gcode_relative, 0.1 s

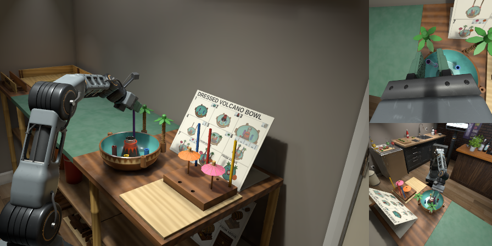R 668 138 225, 78 -11 -61, -13 -99 0, 29. Base. Camera -345 -635 668, 82 43 -37, 49 -87 6

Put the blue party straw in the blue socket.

G4 P0
